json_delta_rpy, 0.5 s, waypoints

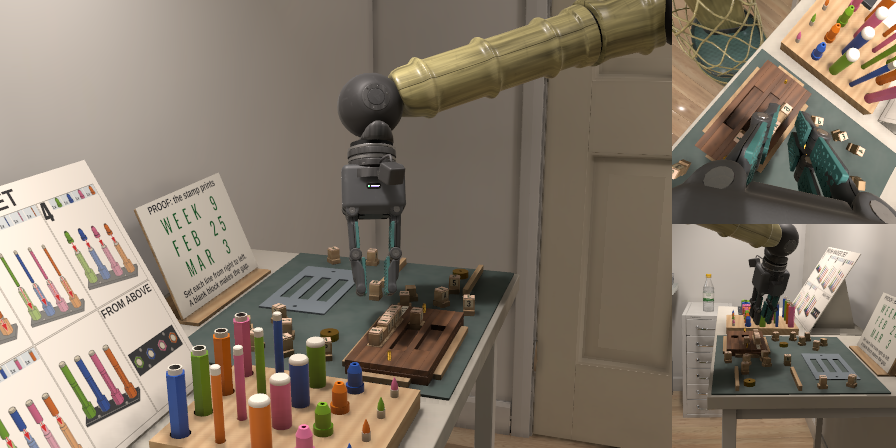R 630 157 875, -36 21 -91, 49 87 1, 24. Camera -220 688 1236, 84 -47 -27, -49 -87 -3

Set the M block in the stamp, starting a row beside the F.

{"arm": {"position": {"x": 97.0, "y": -74.2, "z": -0.8}, "rotation": {"roll": -0.3, "pitch": 0.3, "yaw": 50.9}}}
